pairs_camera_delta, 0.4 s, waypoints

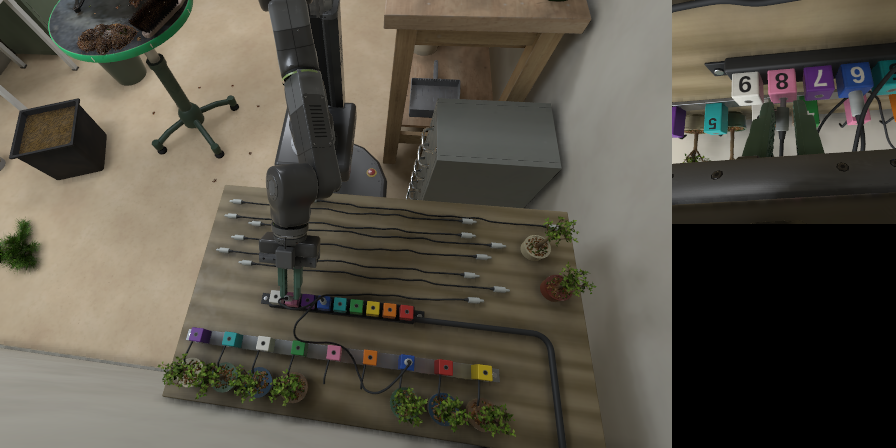R -93 138 691, -4 93 37, 99 9 -11, 17. Base. Camera 740, -7 -41 -91

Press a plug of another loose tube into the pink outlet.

position x=-1 y=-3 z=-7 rotation rx=+0.1 ry=-0.4 rz=-0.1 | base forward=+0 left=+0 turn_left=+0.0
